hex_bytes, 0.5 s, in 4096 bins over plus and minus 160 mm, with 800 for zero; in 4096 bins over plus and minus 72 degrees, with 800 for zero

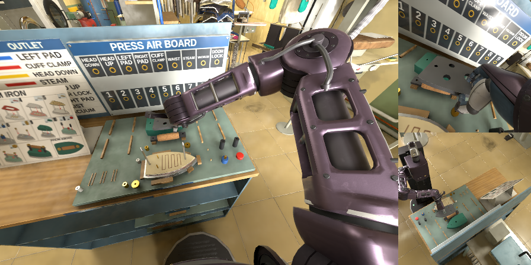R -89 364 373, -20 98 8, 8 -7 99, 15, tips 14 21 90, 14 60 93, 5 38 53, -8 36 47, -18 35 43. Base. Head -6 47. Camera 518, 0 73 68, 100 0 0

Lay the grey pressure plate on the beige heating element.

A3D4A97467B987B7E2FFF800800800800800800800800800800800800800800800800800800800800
